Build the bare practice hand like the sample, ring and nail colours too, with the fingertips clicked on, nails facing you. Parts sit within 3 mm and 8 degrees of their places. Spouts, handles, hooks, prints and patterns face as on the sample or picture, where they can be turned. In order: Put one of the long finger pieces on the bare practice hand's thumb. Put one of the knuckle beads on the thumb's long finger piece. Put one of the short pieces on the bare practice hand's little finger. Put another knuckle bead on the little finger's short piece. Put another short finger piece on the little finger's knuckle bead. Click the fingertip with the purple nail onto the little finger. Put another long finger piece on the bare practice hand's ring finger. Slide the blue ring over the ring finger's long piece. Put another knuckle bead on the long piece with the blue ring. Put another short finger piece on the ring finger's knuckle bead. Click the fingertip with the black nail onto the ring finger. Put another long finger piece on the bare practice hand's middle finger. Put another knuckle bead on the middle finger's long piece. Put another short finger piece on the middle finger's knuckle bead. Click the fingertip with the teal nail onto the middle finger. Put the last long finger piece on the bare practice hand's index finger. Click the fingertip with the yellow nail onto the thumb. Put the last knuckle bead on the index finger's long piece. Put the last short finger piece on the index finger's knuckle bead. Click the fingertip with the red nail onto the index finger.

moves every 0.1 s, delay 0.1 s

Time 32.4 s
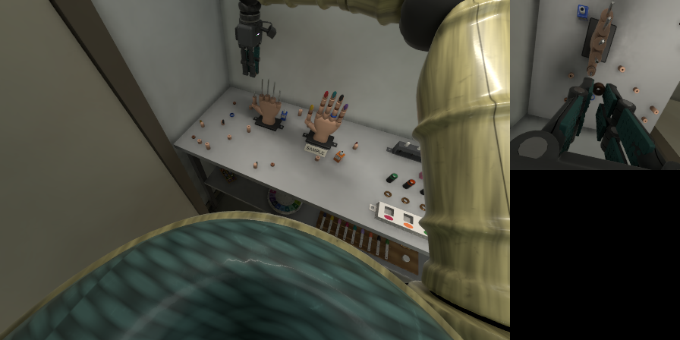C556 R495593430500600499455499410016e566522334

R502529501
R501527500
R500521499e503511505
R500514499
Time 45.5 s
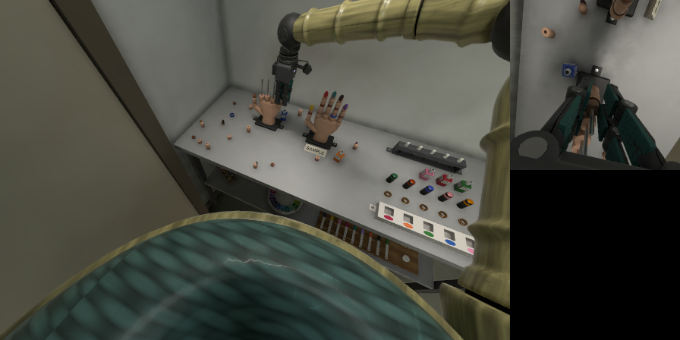C556 R527615416500600500456500410028e598521326

R500495499
R500488500
R499478500
R499469500e500488494
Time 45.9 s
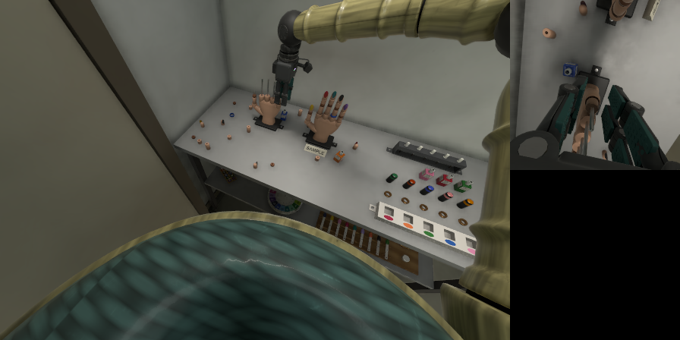C556 R527612416500600500456500410032e598520326

R500463500e501487493
R501463500e499486493
R507468500500498500500e502488493
R519477502499493500500e511495492
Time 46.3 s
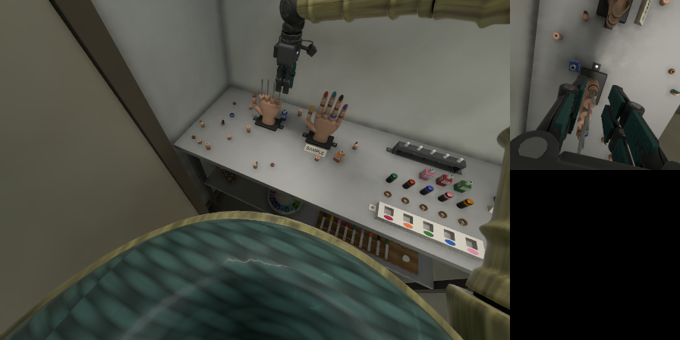C556 R527598416500600500456500410032e598514323

R530489503499488500503e518503493
R535499503499485500503e523509494
R536504502500483501500
R536505502500481501500
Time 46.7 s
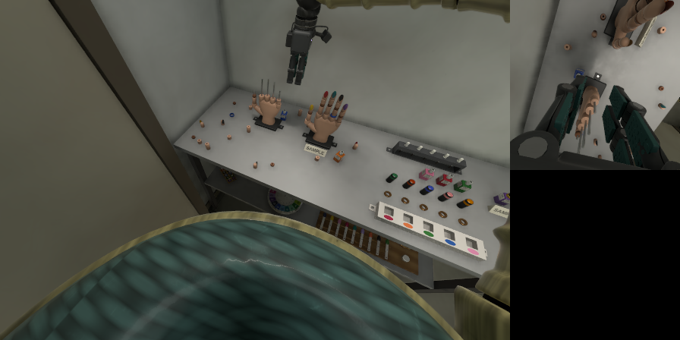C556 R538592417500600499470499405035e605515320

R536503502499481500500
R537502503499482500500
R537501501500482500500e523512492
R537501499500482501500
